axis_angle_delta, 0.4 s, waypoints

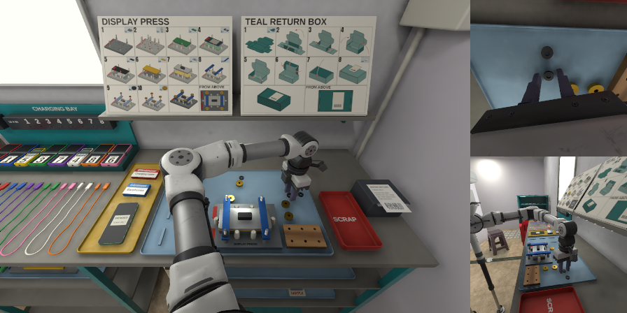R 728 -206 17, 0 0 -100, -97 -26 0, 32. Base. Head 0 38. Camera 256 0 563, 79 0 -62, 0 -100 0

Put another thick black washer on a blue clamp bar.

position: 0.0 0.0 -0.1; rotation: 0.27 -0.67 0.69 0.2; gripper: 1.1
base: 0.0 0.0 0.0
